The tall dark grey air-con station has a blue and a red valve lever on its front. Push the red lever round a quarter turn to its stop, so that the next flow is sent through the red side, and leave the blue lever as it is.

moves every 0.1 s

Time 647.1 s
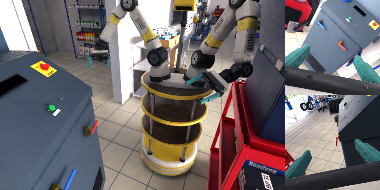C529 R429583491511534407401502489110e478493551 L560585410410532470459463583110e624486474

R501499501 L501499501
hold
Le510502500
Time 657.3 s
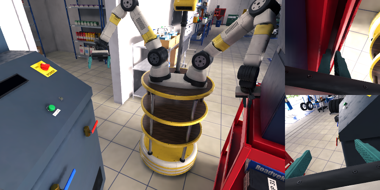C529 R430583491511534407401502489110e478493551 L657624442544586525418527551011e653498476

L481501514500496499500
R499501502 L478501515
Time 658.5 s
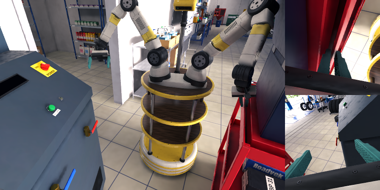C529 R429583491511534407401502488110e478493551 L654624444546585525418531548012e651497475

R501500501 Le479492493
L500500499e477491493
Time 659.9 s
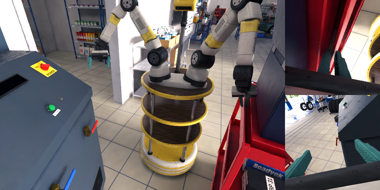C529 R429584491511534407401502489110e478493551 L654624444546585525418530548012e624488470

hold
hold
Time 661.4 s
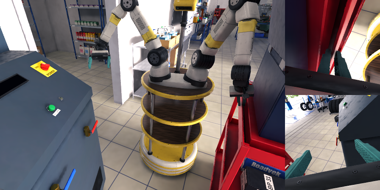C529 R429583491511534407401502489110e478493551 L651624446545585527416531545012e621488469

L490500500499497498500
L490500500499497498500
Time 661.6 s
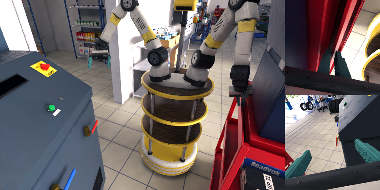C529 R430583491511534407401502489110e478493551 L650624447545585527416531544012e621488469

L489500500498496498500
L489500500
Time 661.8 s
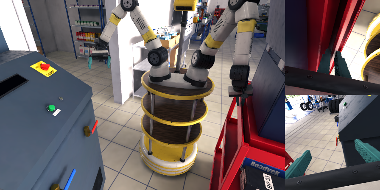C529 R430583491511534407401502489110e478493551 L650624447545585527415531543012e621488469

L488500499499496499500
L488500499
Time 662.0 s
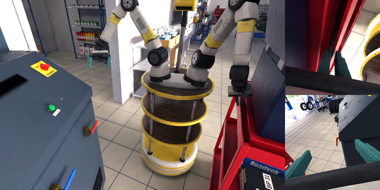C529 R430583491511534407401502489110e478493551 L649624447545585528415531542012e621488469

L488500499498497499500
L489500498498497499500
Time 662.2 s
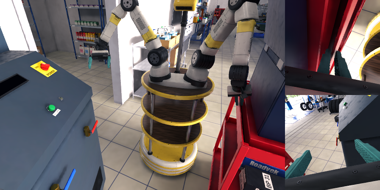C529 R430583491511534407401502489110e478493551 L649624448545585528415531542012e620488469

L489500498
hold
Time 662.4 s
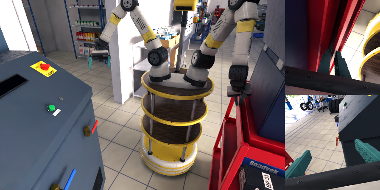C529 R430583491511534407401502489110e478493551 L648624448544585529414531541012e620488469

L490500497
hold
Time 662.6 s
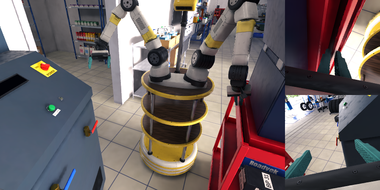C529 R430583491511534407401502489110e478493551 L648624448544585529414531541012e620488469

hold
hold
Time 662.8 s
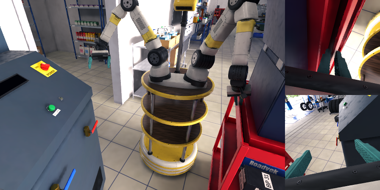C529 R430583491511534407401502489110e478493551 L648624448544585529414531541012e620488469

L496500498499499499510
L500500498499500499507
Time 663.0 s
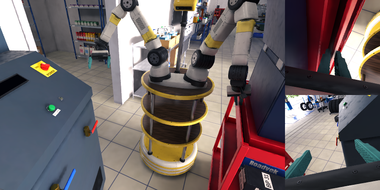C529 R429584491511534407401502489110e478493551 L648624448544585529415531542012e620488469

L500500499
L500500498
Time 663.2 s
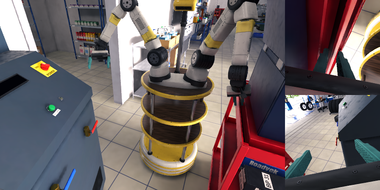C529 R429584491511534407401502489110e478493551 L648624447545585528415531542022e620488469

R501499502 L500498500
L499495500
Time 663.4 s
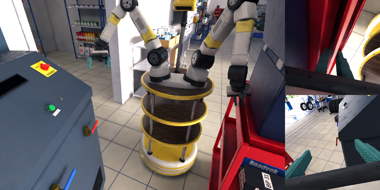C529 R429584491511534407401502489110e478493551 L648623447545585528415532541019e620488469

L496490498
L493484496
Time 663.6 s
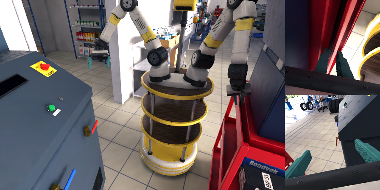C529 R429584491511534407401502489110e478493551 L646620446545585528415532541019e620487471

R501499500 L489478494
L484476490499501500500
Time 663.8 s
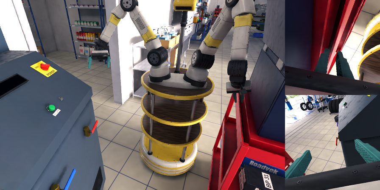C529 R429584491511534407401502489110e478493551 L643615445545585528415532541019e619485474

L475482479494503503500
L466490468489506507500
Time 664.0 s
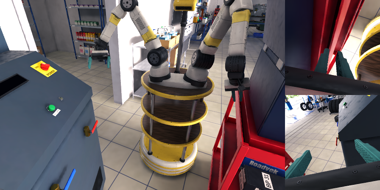C529 R429584491511534407401502489110e478493551 L637612439543588521415532542019e618484478

L460494459486510509500
L455495454485512509500
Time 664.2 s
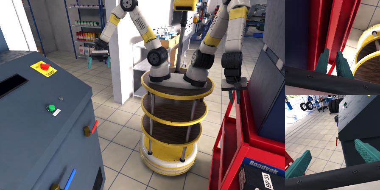C529 R429584491511534407401502489110e478493551 L627611429539592508417531545019e617483480

L454497449485514507500
L454498445485517506500
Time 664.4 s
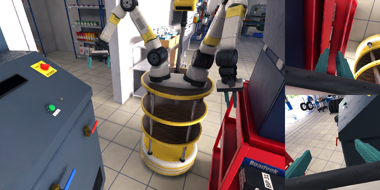C529 R429584491511534407401502489110e478493551 L617610417534594493421533551019e615483480

L453498444485519504500
L451497445484521503540
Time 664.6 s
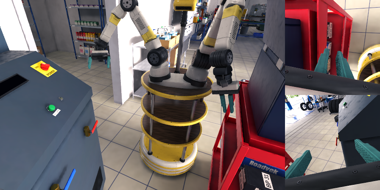C529 R429584491511534407401502489110e478493551 L606610405530593478428537558019e612483477

L448497448485522502540
L446497451486523500540
